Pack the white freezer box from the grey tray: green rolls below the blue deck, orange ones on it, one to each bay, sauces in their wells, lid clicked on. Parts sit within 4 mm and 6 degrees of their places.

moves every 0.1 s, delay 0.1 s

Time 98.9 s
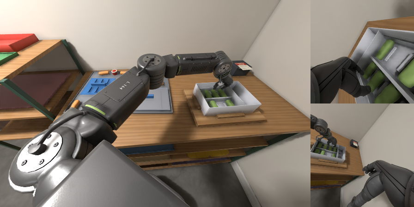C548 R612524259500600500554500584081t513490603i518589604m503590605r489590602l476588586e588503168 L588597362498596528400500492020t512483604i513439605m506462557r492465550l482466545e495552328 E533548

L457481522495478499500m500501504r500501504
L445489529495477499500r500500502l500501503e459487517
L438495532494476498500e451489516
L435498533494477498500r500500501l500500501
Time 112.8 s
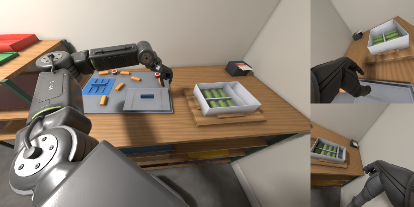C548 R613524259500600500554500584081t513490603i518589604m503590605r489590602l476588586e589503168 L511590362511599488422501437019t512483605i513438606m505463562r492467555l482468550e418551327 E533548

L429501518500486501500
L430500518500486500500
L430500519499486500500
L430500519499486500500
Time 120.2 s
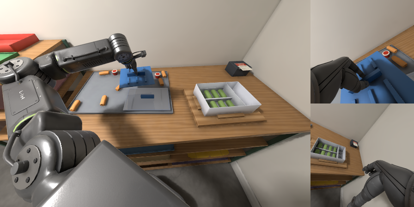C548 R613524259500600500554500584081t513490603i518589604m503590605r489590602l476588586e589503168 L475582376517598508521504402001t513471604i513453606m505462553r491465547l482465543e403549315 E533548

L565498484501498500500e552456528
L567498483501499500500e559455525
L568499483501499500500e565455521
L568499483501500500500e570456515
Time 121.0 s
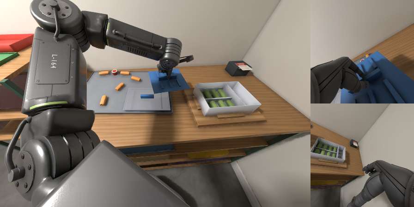C548 R613525259500600500554500584081t513490603i518589604m503590605r489590602l476588586e588503168 L519582366515598510523506403001t513471604i513453606m505462553r491465547l482465543e441521328 E533548

L568499483502503499500e571485492
L568499483502503499500e568493490
L567498484502504499500e564501490
L567499484501504499500e562508489
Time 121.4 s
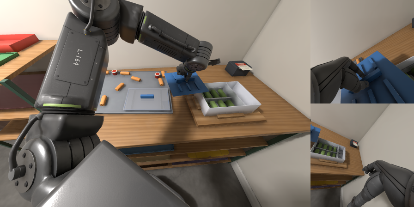C548 R612524259500600500554500584081t513490603i518589604m503590605r489590602l476588586e588503168 L541582361515598511521508403001t513471604i513453606m505462553r491465547l482465543e465515326 E533548

L568498484501505499500e560512487
L567499484501505499500e559516485
L567499484501505499500e558519482
L565501484501506499500e555525482
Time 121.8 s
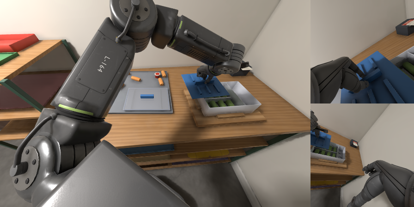C548 R612524259500600500554500584081t513490603i518589604m503590605r489590602l476588586e588503168 L564581356515598512516509402001t513471604i513453606m505462553r491465547l482465543e486518322 E533548

L562503485502506499500e552536485
L547510488502506499500e537538492
L528516493501505499500e521535500
L511515498501504499500e508524504
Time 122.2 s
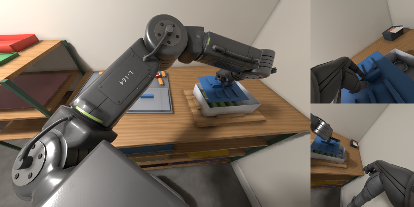C548 R612525259500600500554500584081t513490603i518589604m503590605r489590602l476588586e588503168 L583584351516598512510510401001t513471604i513453606m505462553r491465547l482465543e502528317 E533548

L502509501t502488496i502511496r500499500
hold
hold
hold
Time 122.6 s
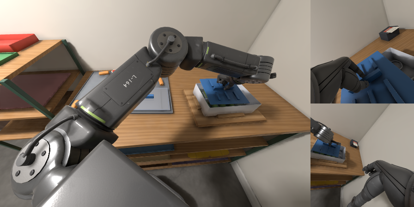C548 R612524259500600500554500584081t513490603i518589604m503590605r489590602l476588586e588503168 L586587351517598512508511401001t513471604i514453606m505462553r491464547l482465543e505533317 E533548

hold
hold
L497499501
L496499501
hold
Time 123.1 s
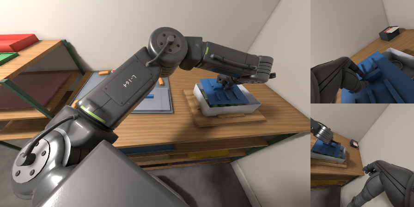C548 R612524259500600500554500584081t513490603i518589604m503590605r489590602l476588586e588503168 L585587351517598512508511401001t513471604i514453606m505462553r491464547l482465543e504533318 E533548

hold
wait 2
L499499500501499501500
L499500500501498501500e505506499
L499501500502496501500e507507497
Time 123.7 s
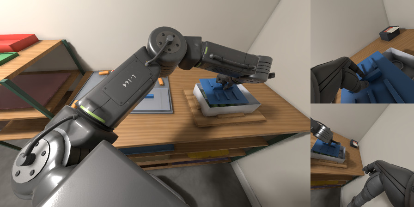C548 R612524259500600500554500584081t513490603i518589604m503590605r489590602l476588586e588503168 L585587351517598512508511401001t513471604i514453606m505462553r491464547l482465543e504533318 E533548

L499502500502495501500
L499505500502496501500
L499506499
L498506498501499501500
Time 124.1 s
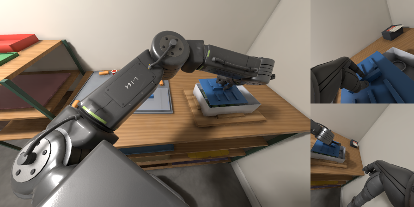C548 R612524259500600500554500584081t513490603i518589604m503590605r489590602l476588586e588503168 L585588351515598515512513402001t513471604i514453606m505462553r491464547l482465543e506535317 E533548

L496505497t503487496
L495503496
L494502495
L495503496
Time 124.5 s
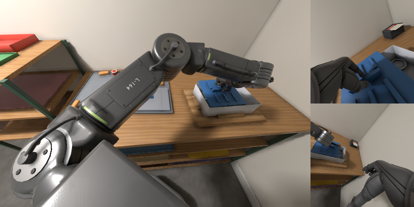C548 R612524259500600500554500584081t513490603i518589604m503590605r489590602l476588586e588503168 L585590351514598516513514402000t513470604i514453606m505462553r491464547l482465543e506536317 E533548

L496507496
L497511498
L498514499499500500500
L498514500498500500500e501515504
